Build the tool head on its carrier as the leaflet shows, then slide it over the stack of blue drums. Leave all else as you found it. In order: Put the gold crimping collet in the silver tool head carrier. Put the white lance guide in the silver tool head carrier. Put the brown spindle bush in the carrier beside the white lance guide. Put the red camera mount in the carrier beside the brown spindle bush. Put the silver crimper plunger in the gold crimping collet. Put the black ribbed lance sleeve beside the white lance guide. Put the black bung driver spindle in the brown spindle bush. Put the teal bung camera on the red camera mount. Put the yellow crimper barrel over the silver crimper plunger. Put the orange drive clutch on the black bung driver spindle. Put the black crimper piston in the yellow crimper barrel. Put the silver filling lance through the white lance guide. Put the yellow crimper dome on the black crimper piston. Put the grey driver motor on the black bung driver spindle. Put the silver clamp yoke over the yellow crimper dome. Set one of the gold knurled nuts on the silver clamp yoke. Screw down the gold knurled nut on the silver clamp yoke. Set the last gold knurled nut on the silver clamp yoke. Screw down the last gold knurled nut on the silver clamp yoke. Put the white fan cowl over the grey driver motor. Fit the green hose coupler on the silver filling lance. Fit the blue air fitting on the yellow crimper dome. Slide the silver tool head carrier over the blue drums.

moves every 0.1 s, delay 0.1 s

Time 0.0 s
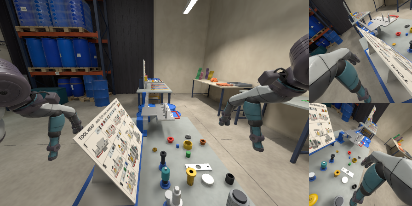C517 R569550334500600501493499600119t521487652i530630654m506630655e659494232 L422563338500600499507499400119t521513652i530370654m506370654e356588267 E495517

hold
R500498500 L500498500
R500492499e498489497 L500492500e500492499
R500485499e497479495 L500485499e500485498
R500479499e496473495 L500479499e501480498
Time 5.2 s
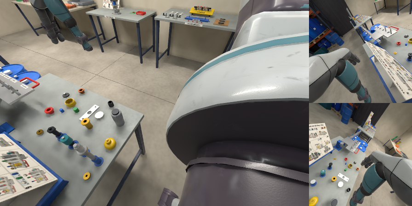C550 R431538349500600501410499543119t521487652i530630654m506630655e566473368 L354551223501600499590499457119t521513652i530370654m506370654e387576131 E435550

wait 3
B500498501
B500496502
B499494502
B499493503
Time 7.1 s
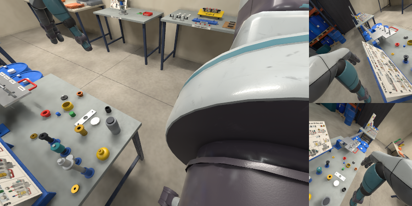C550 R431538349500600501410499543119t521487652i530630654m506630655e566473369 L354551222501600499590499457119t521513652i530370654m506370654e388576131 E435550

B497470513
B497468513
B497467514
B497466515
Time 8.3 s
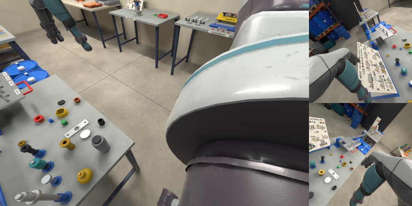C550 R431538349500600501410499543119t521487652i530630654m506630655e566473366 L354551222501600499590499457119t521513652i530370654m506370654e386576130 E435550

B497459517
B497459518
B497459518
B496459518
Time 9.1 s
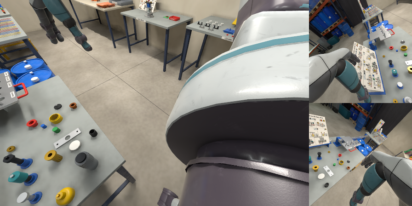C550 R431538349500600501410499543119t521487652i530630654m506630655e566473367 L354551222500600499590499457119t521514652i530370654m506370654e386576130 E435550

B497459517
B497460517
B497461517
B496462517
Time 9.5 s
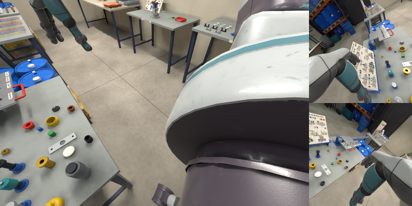C550 R431538349500600501410499543119t521487652i530630654m506630655e566473366 L354551222501600499590499457119t521513652i530370654m506370654e386576130 E435550

B496462516
B497463516
B497464515
B497466515
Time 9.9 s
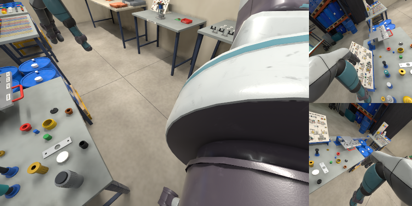C550 R431538349500600501410499543119t521487652i530630654m506630655e566473368 L354551222500600499590499457119t521513652i530370654m506370654e388576131 E435550

B497467514
B497468514
B497468513
B498470513
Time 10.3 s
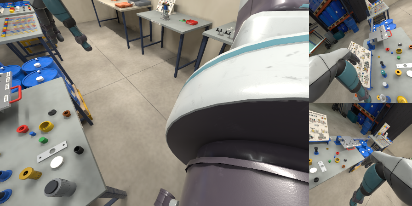C550 R431538349500600501410499543119t521487652i530630654m506630655e566473369 L354551222501600499590499457119t521513652i530370654m506370654e388576131 E435550

B498472512
B498473512
B498475511
B498476510
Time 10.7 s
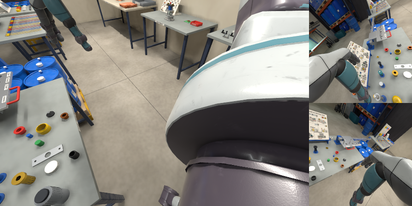C550 R431538349500600501410499543119t521487652i530630654m506630655e566473367 L354551222501600499590499457119t521513652i530370654m506370654e387576130 E435550

B498478509
B498480509
B498482508
B498483507
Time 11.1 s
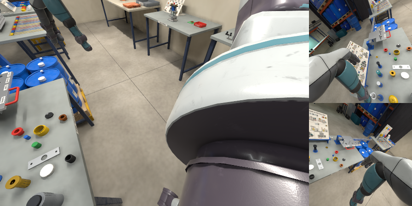C550 R431538349500600501410499543119t521487652i530630654m506630655e566473367 L354551222500600499590499457119t521513652i530370654m506370654e387576130 E435550

B498485506
B499487506
B499489505
B499491504
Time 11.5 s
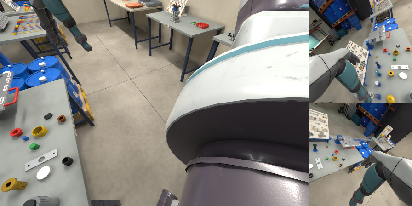C550 R431538349500600501410499543119t521487652i530630654m506630655e566473368 L354551222500600499590499457119t521513652i530370654m506370654e387576130 E435550

B499494503
B500496502
B500497501
hold
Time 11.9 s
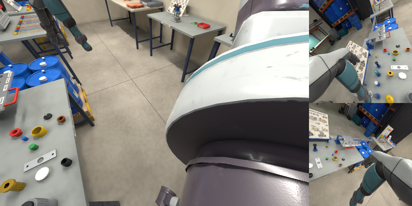C550 R431538349500600501410499543119t521487652i530630654m506630655e566473369 L354551222500600499590499457119t521513652i530370654m506370654e388576131 E435550

B501499501
B502497502
B502495504
B503493505
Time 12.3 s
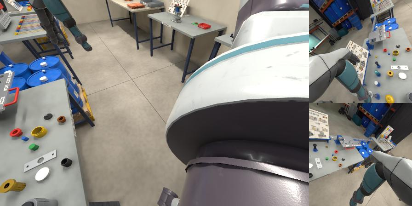C550 R431538349500600501410499543119t521487652i530630654m506630655e566473369 L354551222501600499590499457119t521513652i530370654m506370654e388576131 E435550

B504491506
B505489507
B506487509
B508485511
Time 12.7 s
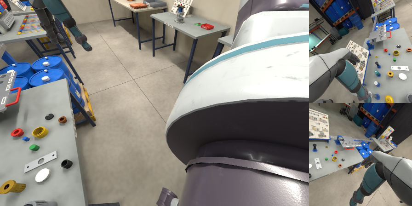C550 R431538349500600501410499543119t521487652i530630654m506630655e567473368 L354551222501600499590499457119t521513652i530370654m506370654e387576131 E435550

B509484512
B509483513
B510481514
B511479515
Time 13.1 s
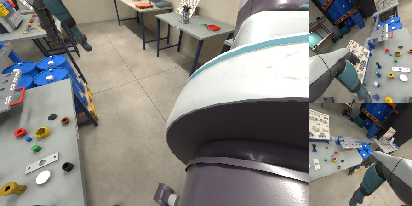C550 R431538349500600501410499543119t521487652i530630654m506630655e566473369 L354551222501600499590499457119t521513652i530370654m506370654e388576131 E435550

B511477516
B512475518
B513474519
B514473520
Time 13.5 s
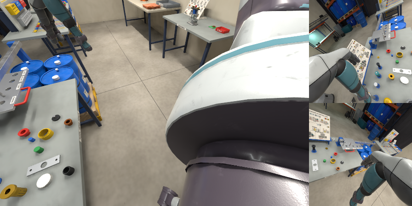C550 R431538349500600501410499543119t521487652i530630654m506630655e567473367 L354551222500600499590499457119t521514652i530370654m506370654e387576130 E435550

B515471521
B516470522
B516469522
B517467523
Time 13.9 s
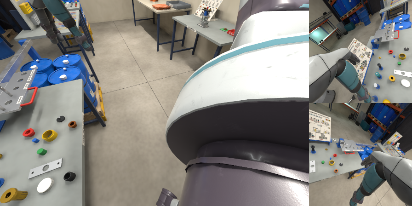C550 R431538349500600501410499543119t521487652i530630654m506630655e567473367 L354551222500600499590499457119t521513652i530370654m506370654e387576130 E435550

B518466525
B518465526
B518465526
B519464526
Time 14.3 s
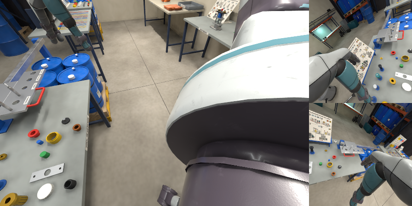C550 R431538349500600501410499543119t521487652i530630654m506630655e566473369 L354551222501600499590499457119t521513652i530370654m506370654e388576131 E435550

B520463527
B520462528
B520461528
B521460528
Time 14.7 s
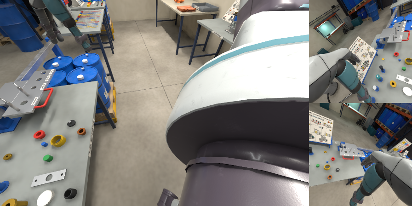C550 R431538349500600501410499543119t521487652i530630654m506630655e566473369 L354551222501600499590499457119t521513652i530370654m506370654e388576131 E435550

B521460529
B521460529
B521460530
B521459530
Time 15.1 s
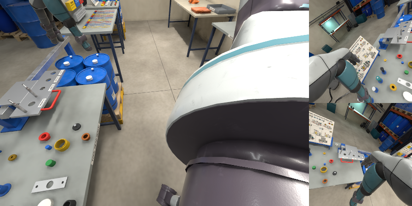C550 R431538349500600501410499543119t521487652i530630654m506630655e568473366 L354551222500600499590499457119t521513652i530370654m506370654e387576130 E435550

B521459530
B522459529
B522459529
B522459530
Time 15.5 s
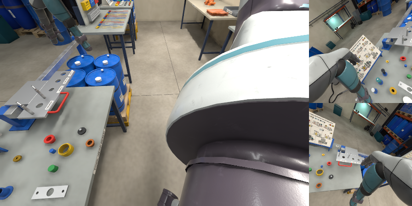C550 R431538349500600501410499543119t521487652i530630654m506630655e568473366 L354551222500600499590499457119t521514652i530370654m506370654e387576130 E435550

B521460530
B521460529
B521461529
B521461529
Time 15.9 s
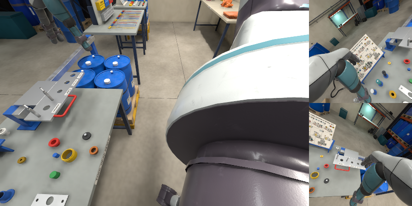C550 R431538349500600501410499543119t521487652i530630654m506630655e566473369 L354551222500600499590499457119t521513652i530370654m506370654e387576131 E435550

B520461528
B520462527
B519463527
B519463527
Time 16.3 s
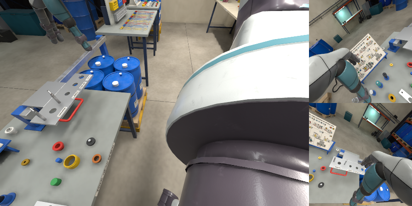C550 R431538349500600501410499543119t521487652i530630654m506630655e568473366 L354551222500600499590499457119t521513652i530370654m506370654e387576130 E435550

B519464526
B518465525
B517467524
B517468524
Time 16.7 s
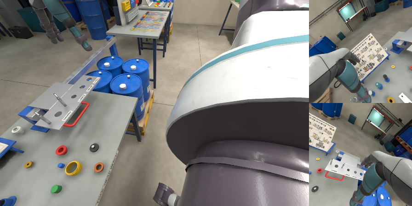C550 R431538349500600501410499543119t521487652i530630654m506630655e566473368 L354551222501600499590499457119t521513652i530370654m506370654e388576130 E435550

B517469523
B516470522
B514471521
B514472520
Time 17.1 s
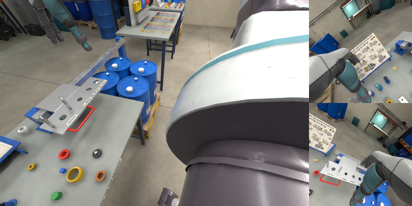C550 R431538349500600501410499543119t521487652i530630654m506630655e567473366 L354551222501600499590499457119t521513652i530370654m506370654e387576130 E435550

B513474519
B512476518
B512477516
B511478515
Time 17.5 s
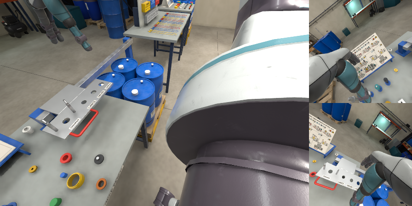C550 R431538349500600501410499543119t521487652i530630654m506630655e567473367 L354551222501600499590499457119t521513652i530370654m506370654e387576130 E435550

B510480514
B509482513
B508484512
B507486511
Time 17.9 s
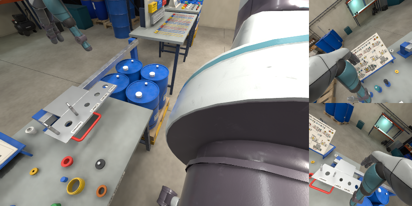C550 R431538349500600501410499543119t521487652i530630654m506630655e566473368 L354551222501600499590499457119t521513652i530370654m506370654e388576130 E435550

B506488509
B506489507
B505491506
B504493505
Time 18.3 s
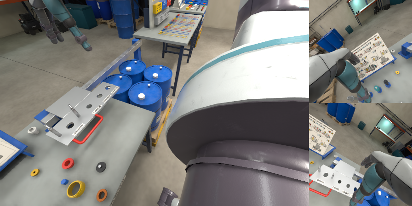C550 R431538349500600501410499543119t521487652i530630654m506630655e567473368 L354551222501600499590499457119t521513652i530370654m506370654e388576130 E435550

B502495504
B501497502
hold
hold
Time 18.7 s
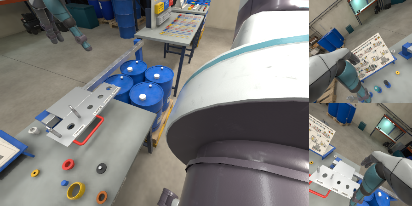C550 R431538349500600501410499543119t521487652i530630654m506630655e566473368 L354551222501600499590499457119t521513652i530370654m506370654e388576131 E435550

hold
hold
hold
E508499
E531497
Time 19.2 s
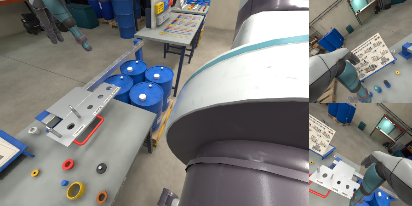C550 R431538349500600501410499543119t521487652i530630654m506630655e566473368 L354551222501600499590499457119t521513652i530370654m506370654e388576131 E435550

E564493
E597489
E622486
E632484
